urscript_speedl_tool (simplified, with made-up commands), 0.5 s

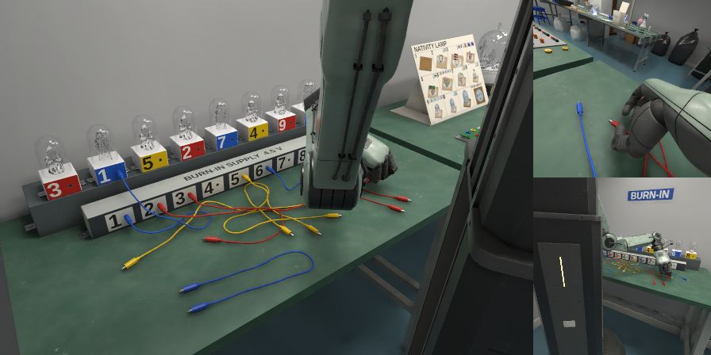R 296 530 915, 21 93 29, 81 0 -59, 11, tips 22 35 129, 23 78 130, 8 52 90, -13 49 80. Base. Camera 554, 0 51 86, 100 0 0

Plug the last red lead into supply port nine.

speedl(in_tool([0.000, 0.000, 0.000, 0.00, 0.00, 0.00]), a=5)
rq_move(230)
set_thumb([0.000, 0.000, 0.000])
set_index([0.000, 0.000, 0.000])
set_middle([0.000, 0.000, 0.000])
set_ring([0.000, 0.000, 0.000])
set_base([0.000, 0.000, 0.000])
